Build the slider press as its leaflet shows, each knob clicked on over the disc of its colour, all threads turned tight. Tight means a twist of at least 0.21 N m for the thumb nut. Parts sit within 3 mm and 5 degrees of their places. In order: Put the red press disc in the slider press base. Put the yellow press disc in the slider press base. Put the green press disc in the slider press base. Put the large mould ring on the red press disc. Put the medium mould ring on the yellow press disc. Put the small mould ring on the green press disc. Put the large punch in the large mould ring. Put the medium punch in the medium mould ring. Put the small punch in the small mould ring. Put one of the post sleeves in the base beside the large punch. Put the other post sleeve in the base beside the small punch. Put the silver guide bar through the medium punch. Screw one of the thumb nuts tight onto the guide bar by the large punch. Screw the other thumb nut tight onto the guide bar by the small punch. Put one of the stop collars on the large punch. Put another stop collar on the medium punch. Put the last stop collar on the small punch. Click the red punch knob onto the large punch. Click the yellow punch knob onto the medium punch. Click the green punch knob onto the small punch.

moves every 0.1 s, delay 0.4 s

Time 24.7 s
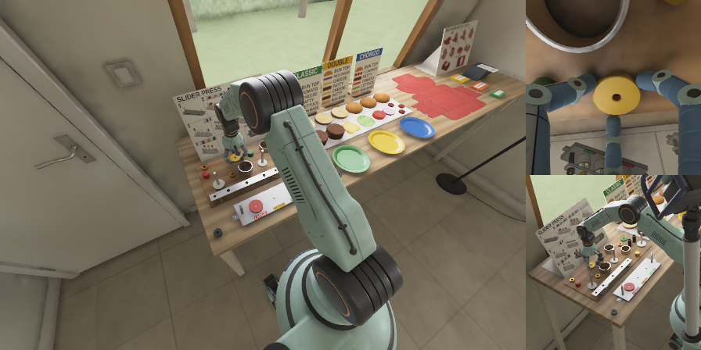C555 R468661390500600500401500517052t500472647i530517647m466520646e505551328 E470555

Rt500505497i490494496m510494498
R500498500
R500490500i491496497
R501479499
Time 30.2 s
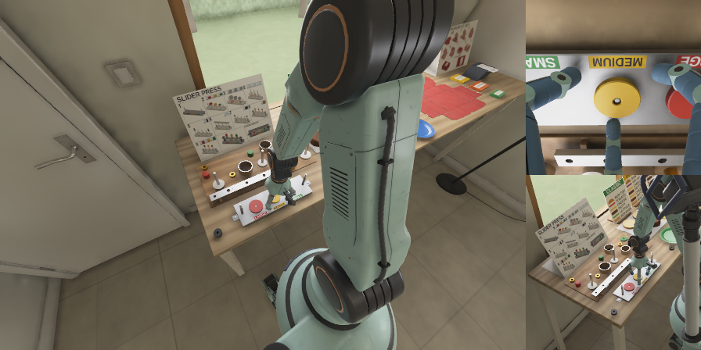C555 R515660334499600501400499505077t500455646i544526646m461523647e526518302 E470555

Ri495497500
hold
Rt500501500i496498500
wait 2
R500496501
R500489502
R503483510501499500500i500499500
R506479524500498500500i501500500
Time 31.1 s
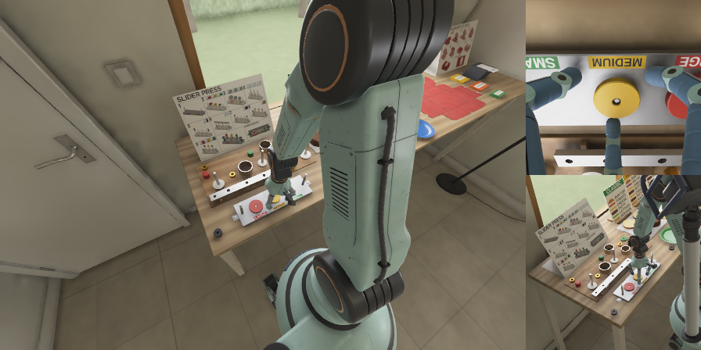C555 R515660334499600501400499505072t500456646i539522646m462522647e526518302 E470555

R509481538500497499500
R511488547500497499500i501501500
R512493551500497500500
R513495553500496500500
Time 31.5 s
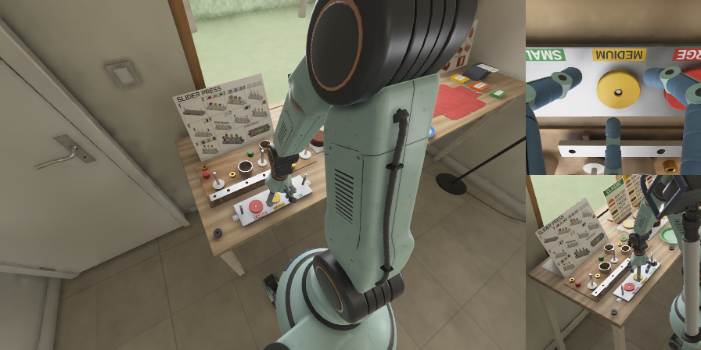C555 R515657335499600501400499505070t500456646i537521647m462522647e528516298 E470555

R513496553500496500500
R513496553500497499500
R512495552501497499500
R512495553501496500500
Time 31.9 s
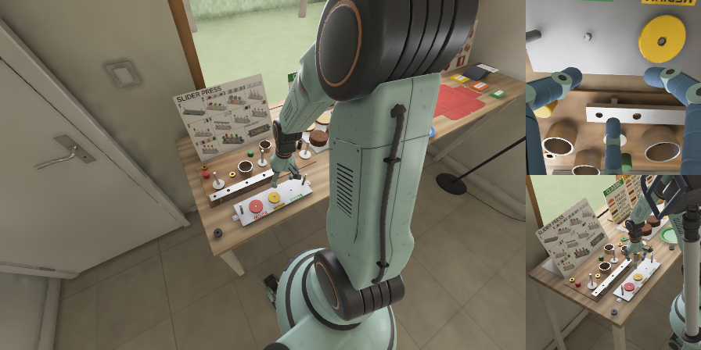C555 R519650352500600501400499500071t500456646i538521647m462522647e531518303 E470555

R513496553500496500500
R513496553500497500500
R513495553501497500500
R512495552501496500500
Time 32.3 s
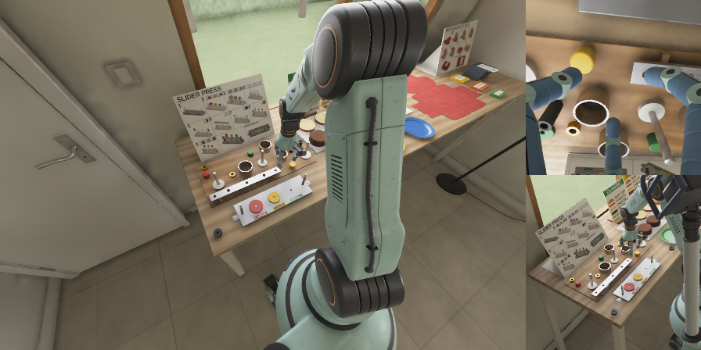C555 R525648375500600500400500495071t500456646i538522647m462522647e533526315 E470555

R512500550501497500500
R511507547501497500500
R508512534
R504515518501499500500
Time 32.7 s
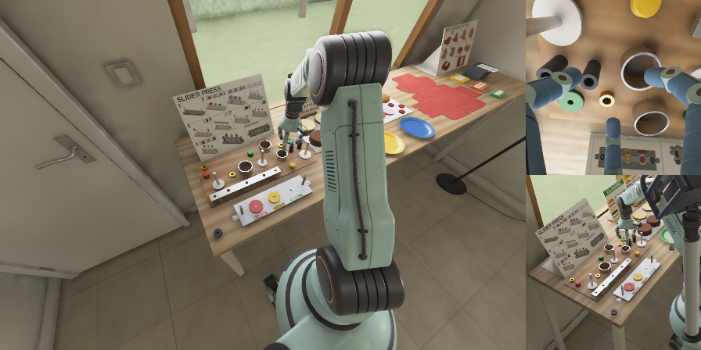C555 R531645402500600499401499488071t500456646i538522647m462522647e536537328 E470555

R500512506
R499506501
hold
R500500500
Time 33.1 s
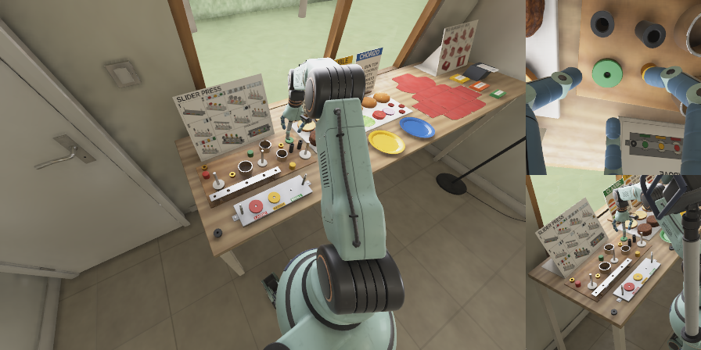C555 R536647421500600499401499484071t500456646i538522647m462521647e538554340 E470555

hold
R500503500t500505500i496498500m504498500
R500508499
R501515498i496498500m504498500
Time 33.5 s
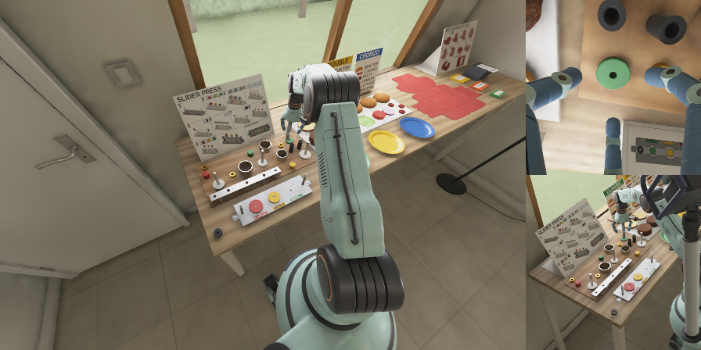C555 R536651422500600500401500484071t500456646i538522647m462521647e539557342 E470555

R501520498t500501500i499499500m501499500
R501520498t500504500i494497499m506497499
R500516499t500503500i498499500m502499500
R500511500t500503500i496497499m504498499
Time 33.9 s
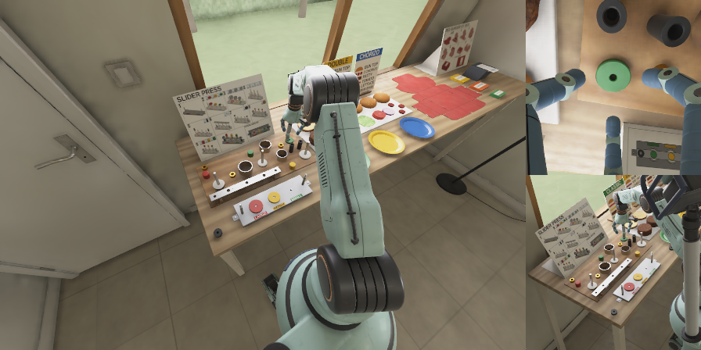C555 R536653422500600500401500484064t500460646i535520647m465520647e539557342 E470555

Rt500500501i500500501m499500500
hold
Rt500499500i501501501m499501501
hold
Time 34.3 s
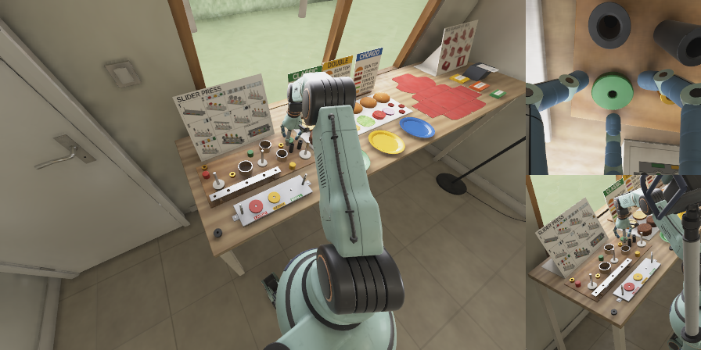C555 R536661421500600500401500484056t500464646i531518646m469518646e539560344 E470555

Rt500505500i496497500m504498500
Rt500505500
Rt500505500m504498500
Rt500505500i496498500m504498500
Rt500505500i496498500m504498500
Rt500505500i496498500m504498500
Rt500505500i496498500m504498500
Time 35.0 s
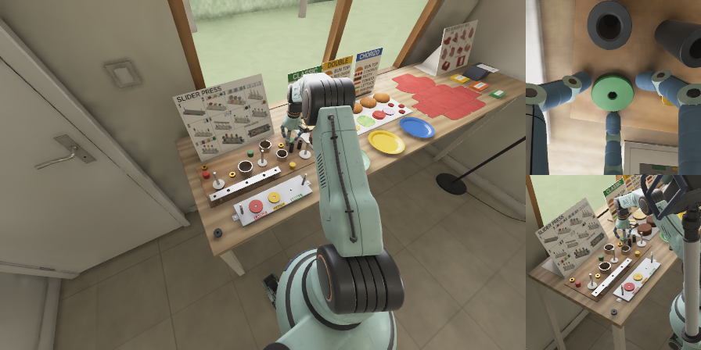C555 R536661422499600500401499484051t500467647i529517647m470517646e539561344 E470555

Rt500502499i497498499m503498499
Rt500505497i493496497m507496497
Rt500506497i491495496m509495496
R500498500i492495497m508495497
